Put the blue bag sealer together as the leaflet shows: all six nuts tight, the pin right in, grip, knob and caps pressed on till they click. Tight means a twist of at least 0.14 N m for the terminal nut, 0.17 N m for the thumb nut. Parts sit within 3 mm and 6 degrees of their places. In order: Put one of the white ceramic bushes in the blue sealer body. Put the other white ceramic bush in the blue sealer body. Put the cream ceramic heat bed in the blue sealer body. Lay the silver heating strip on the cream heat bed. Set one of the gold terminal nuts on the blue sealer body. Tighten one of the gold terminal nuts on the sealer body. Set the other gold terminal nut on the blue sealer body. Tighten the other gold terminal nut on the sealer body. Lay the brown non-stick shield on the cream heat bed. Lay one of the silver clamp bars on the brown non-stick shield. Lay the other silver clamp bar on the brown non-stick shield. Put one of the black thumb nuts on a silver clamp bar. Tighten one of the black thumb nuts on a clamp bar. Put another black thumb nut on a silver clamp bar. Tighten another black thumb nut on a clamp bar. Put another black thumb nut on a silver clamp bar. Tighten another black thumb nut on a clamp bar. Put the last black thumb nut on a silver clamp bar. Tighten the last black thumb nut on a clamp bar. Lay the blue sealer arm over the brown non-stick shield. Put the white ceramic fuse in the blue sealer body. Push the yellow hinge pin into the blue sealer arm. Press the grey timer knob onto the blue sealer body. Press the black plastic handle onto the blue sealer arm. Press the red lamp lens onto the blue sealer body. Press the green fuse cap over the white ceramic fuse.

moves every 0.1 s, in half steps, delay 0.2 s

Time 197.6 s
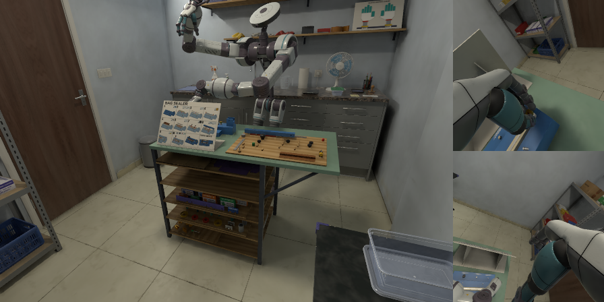C525 R440480680500600500438500422119t521486652i530630654m506630655e421494787 L430624675501600499581499559009t522456653i534428655m509425654e556569650

L498502495504578502500
L495500496504572502500e509466478
L495500496504568500500
L497500496504566500500
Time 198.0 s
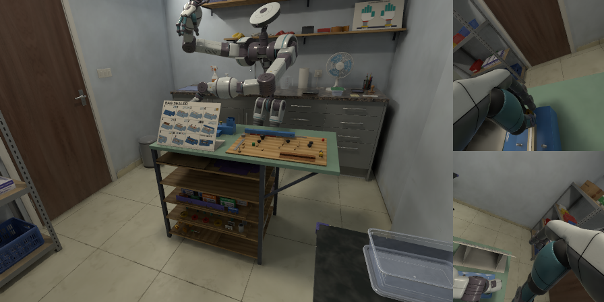C525 R440480680500600500438500422119t521486652i530630654m506630655e421494787 L430624675501600498600499502008t522456653i534428655m509426654e564562641

L496500498502566501500
L496500500502566501500
L496500500503568499500
L498500499503570499500
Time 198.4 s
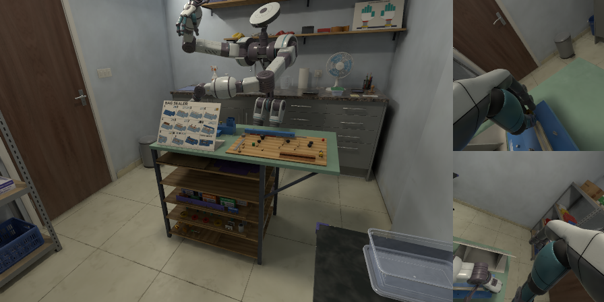C525 R440480680500600500438500422119t521486652i530630654m506630655e421494787 L430624674500600499589499454009t523456653i534428655m509426654e562558639

L498500499501570498500
L497500501501556498500t499487496
L497500501501530498500
hold
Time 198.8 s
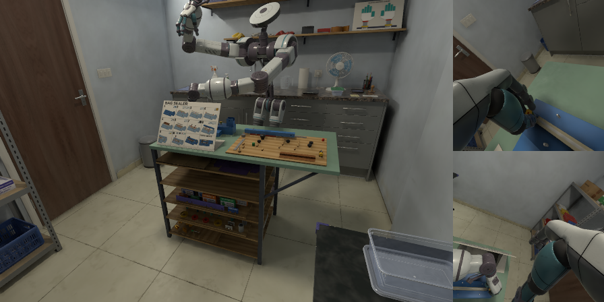C525 R440480680500600500438500422119t521486652i530630654m506630655e421494787 L430624674500600500556500417008t523456653i534428655m509425654e554559646

hold
hold
L498498504500484500500t500493498i499503499m500503499
L498496504500464500500t500499500i500501500m500501500e533496474
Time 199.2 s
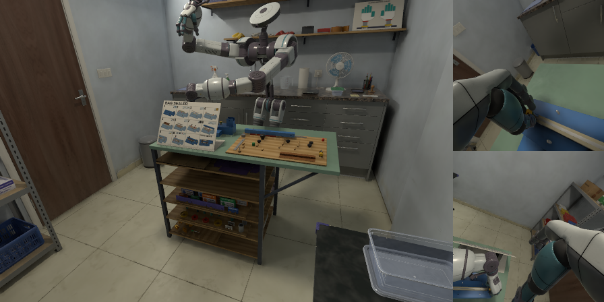C525 R440480680500600500438500422119t521486652i530630654m506630655e421494787 L430624674500600500550500413009t522456653i534428655m509425654e550559649

L498496504500446500500t501500500i500499500m500499500
L499496502499434502500t501500500
L501500503499430502500i500499500m500498500
L499500502499434502500t500500499i500498500m500498500e538502476
